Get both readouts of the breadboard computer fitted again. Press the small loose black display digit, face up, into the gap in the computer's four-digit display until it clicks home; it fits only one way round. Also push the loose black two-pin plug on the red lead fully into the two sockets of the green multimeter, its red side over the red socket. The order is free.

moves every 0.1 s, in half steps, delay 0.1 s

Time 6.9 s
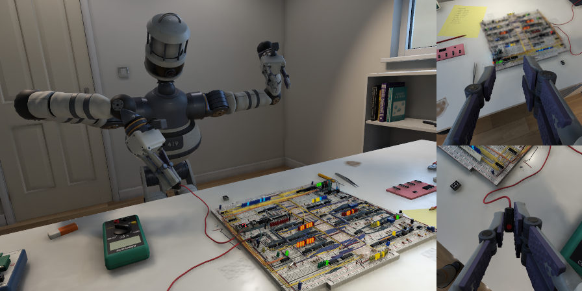C514 R467564416554581476458501409011e371514445 L557511493508557419400500491035e566527584

R441500447500438500500
R444500450500438500500
R444500450497438501500
R447502453497438501500
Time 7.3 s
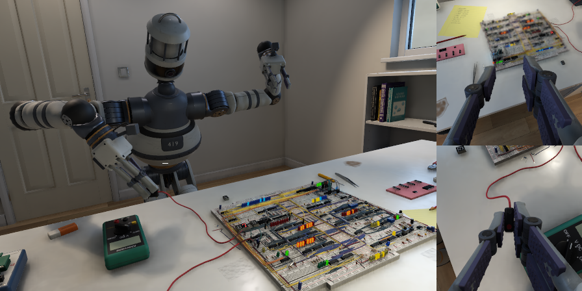C514 R455564404560580502502501400011e367520445 L557511493508557419400500490035e566527584

R453506459499444502500
R469514472499462502500
R487520490
R496516498
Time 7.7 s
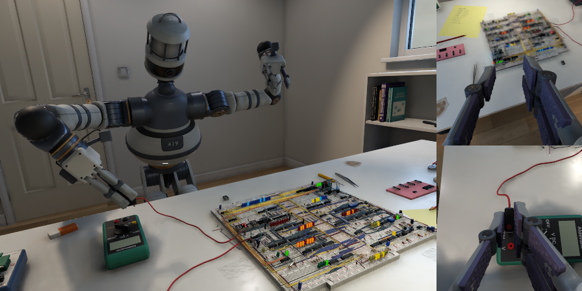C514 R445565395556579524538501408011e379523440 L557511493508558419400500490035e566527584

R500506500
hold
hold
R492504498489498495500
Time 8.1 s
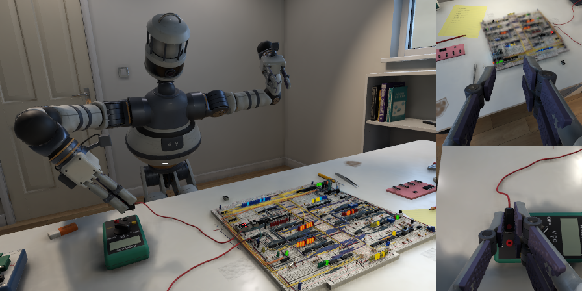C514 R444567395555580524539500408011e379524440 L557511493508558419400500490035e566527584

R484508497478498490500
R479508497475498488500
R479506497476500489500
R483506499478500490500
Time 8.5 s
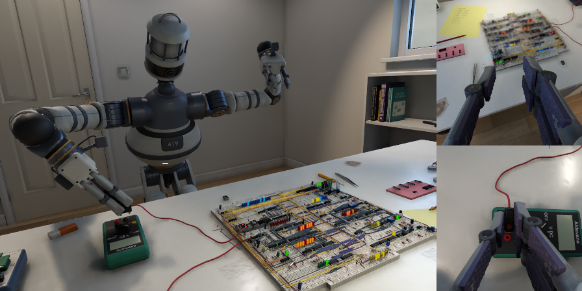C514 R442568395559580514540487409011e371525443 L557511493508558419400500490035e566527584

R487508500483498490500
R493508501489498495500
R498508499496500498500
hold
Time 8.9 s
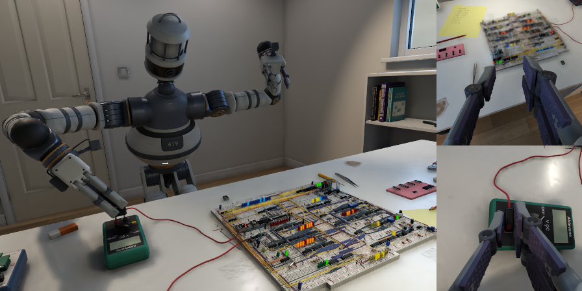C514 R439570394564577505539473412011e363527446 L557511493508558419400500490035e566527584

R500504500
R500504500
hold
R499502502
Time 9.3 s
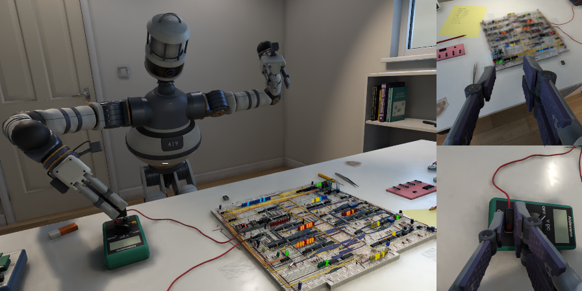C514 R439571394564577504539473412011e363527447 L557511493508558419400500490035e566527584

R498502504
R498502504
R498502504
R501502503504500502500
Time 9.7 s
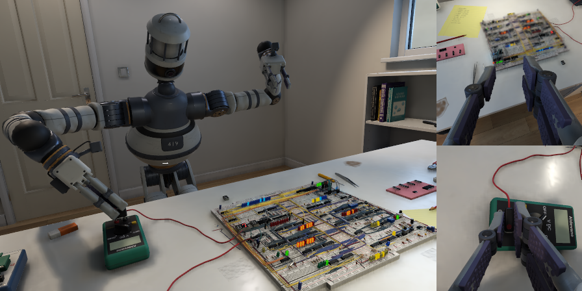C514 R439571395564577504539473412011e362527447 L557511493508558419400500490035e566527584

R502502501507500503500
R503502499509500504500
R503502499509500504500
R503500499509500504500
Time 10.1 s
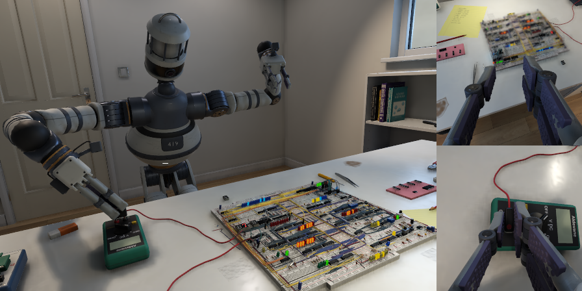C514 R439571395562578507539477411011e364527446 L557511493508558419400500490035e566527584

R503500499509500504500
R503500499507500503500
R502500496507500503500
R502500496509500504500
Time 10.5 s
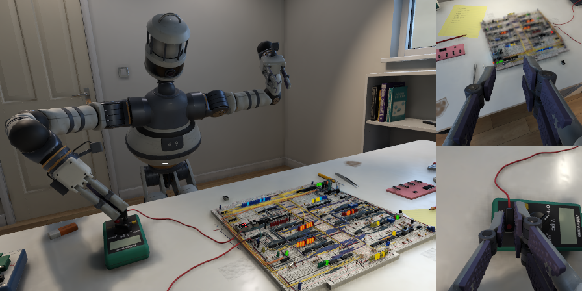C514 R439571395560579513540484410011e368527444 L557511493508558419400500490035e566527584

R502500496507500503500
hold
R501500498500500500500
hold
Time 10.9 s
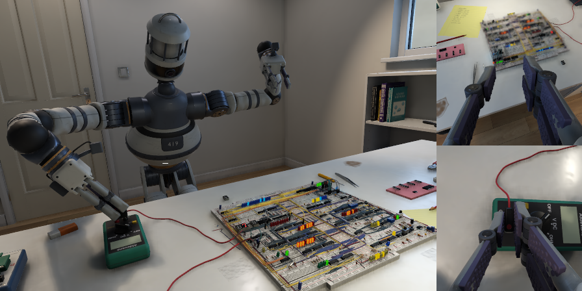C514 R439571394558580517540490409011e372526442 L557511493508558419400500490035e566527584

hold
R501500498505500502500
R502502496511500505500
R502502495513500506500
R502502496511500505500
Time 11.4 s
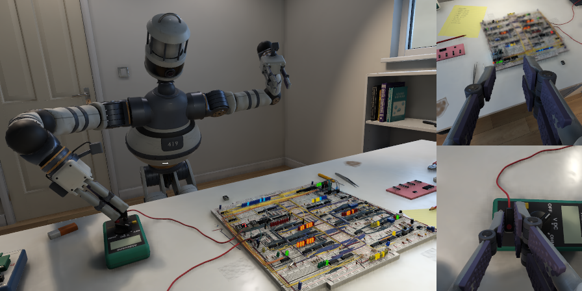C514 R440571394557580521541494409011e375526441 L557511493508558419400500490035e566527584

R503504499
R502508501
R500512500
R500516500
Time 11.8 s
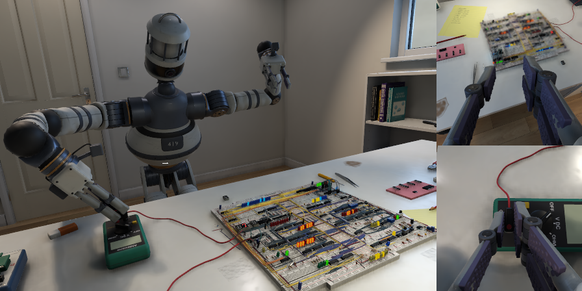C514 R440571393555580524541500409011e379526440 L557511493508558419400500490035e566527584

R500520500
R500524500
R500526500
hold
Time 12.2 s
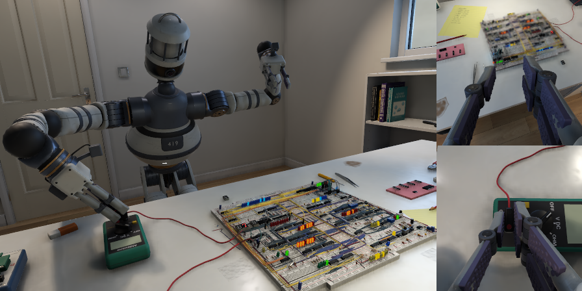C514 R440572393556579524541499409011e379527440 L557511493508557419400500490035e566527584

R502520501
R502514501
R502510501
R500506500
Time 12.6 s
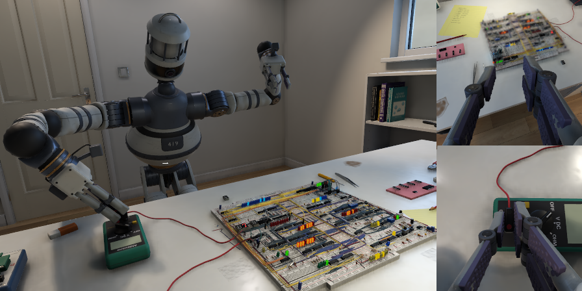C514 R440572393555580524541499409011e379527440 L557511493508558419400500490035e566527584

R500500500
R500496500
hold
hold
hold
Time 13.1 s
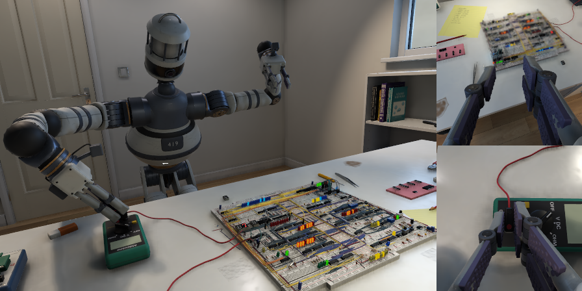C514 R440571393555580524541500409011e379526440 L557511493508558419400500490035e566527584

R500500500500500500500
R500502500500500500511 L497504497
L479516473506498501500
L461528447510496502500
L452536432514494504500
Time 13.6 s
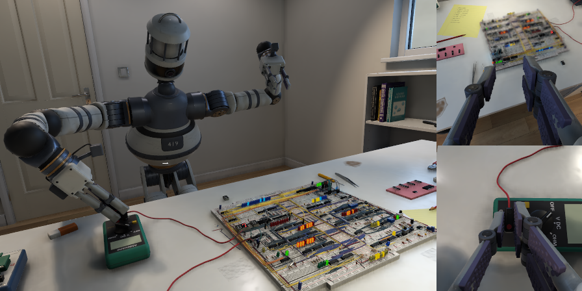C514 R440571393555580524541500409011e379526440 L555512491508559420401500490035e567526582

L451536434514494502500
L449538435514494502500
L449538435512494503500
L448538436512494503500e503474407
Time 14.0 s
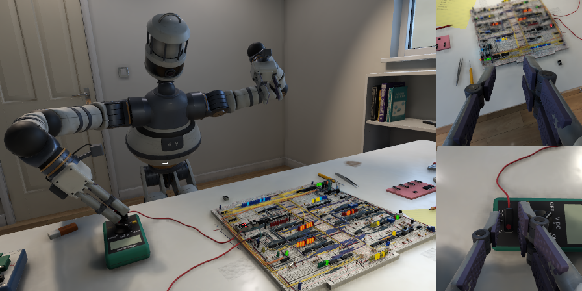C514 R440571393555580524541500409022e379526440 L545520477510567427401499485035e570518567

L449538439512494503500
L449540439512496503500
R500498500 L448540441512496503500
R500482500 L448542445513494501500
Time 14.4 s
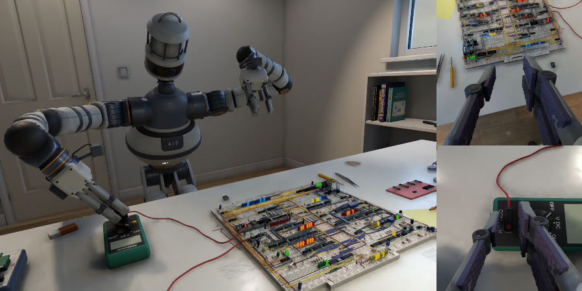C514 R440571393555580524541500409022e379526440 L534528463512574434402499481035e570512547

R499464502500500500503 L447544447513494501500
R496452505 L446544449512496503500
R488446508500500500514 L446546449512496503500
R470438517 L446548451512494503500
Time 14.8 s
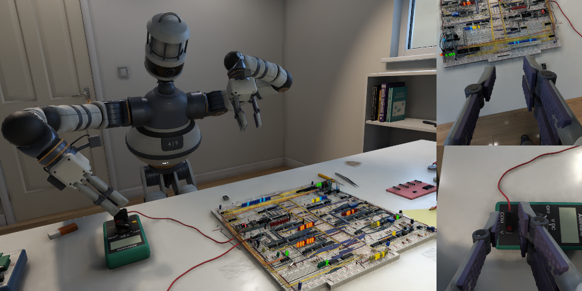C514 R439565394555580524541500409022e378523440 L523537452513580442403499477035e565509529

R453430527502500501526 L445546453512494503500
R443424533 L444546454512496503500
R443424533503498499511 L446548455512496503500
R444424531501498498500 L447548453512494503500
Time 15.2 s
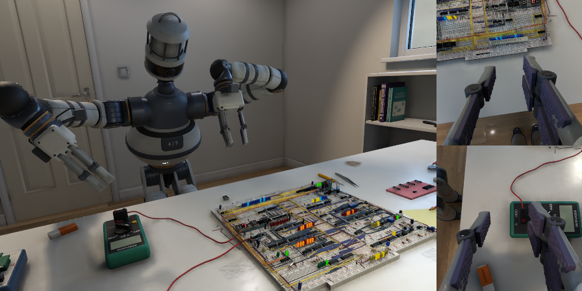C514 R431550398555580524540500408049e370518444 L512547442514586451404500473035e555509512

R449430529 L449544457510494502500e452520443
R467456520 L466526473
L489510491
R499500502 L501502498499500502500
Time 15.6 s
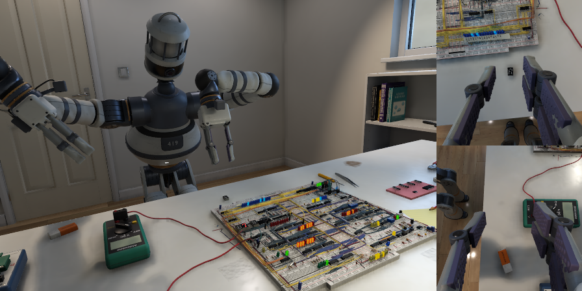C514 R421537404555580524540499408060e363513449 L502556434514590458405501469035e546512501

hold
hold
R500502500 L500502500
R501516498502500501500e502516495 L500516500502500501500e501500503
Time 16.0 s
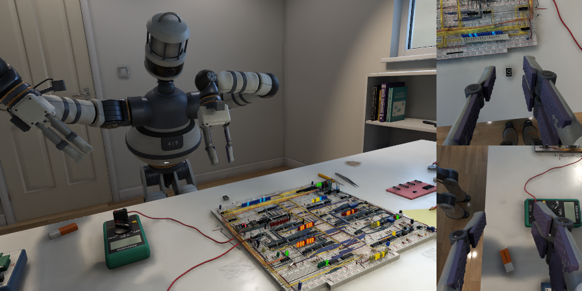C514 R420537404555580524541500409060e363513448 L502556433514590458405500469035e546512501

R501534498e501534494 L500534500e502504501
R501548498502500501500e495544496 L500548500e502514501
R500546500e494540499 L500546500e502516501
R499544502e494540499 L502542501e501518503
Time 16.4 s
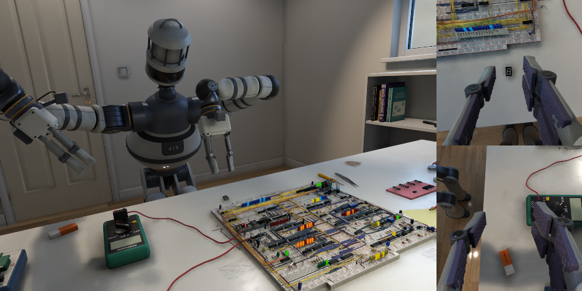C514 R421545404554580525541501409060e363519448 L502564433513590458405500469035e546514501

R499540502e494544499 L502538501e501520503
R499526502498500499500e496536498 L500526500e498512504
Re498522499 L500512500498500499500e495500506
L500500500e496492505
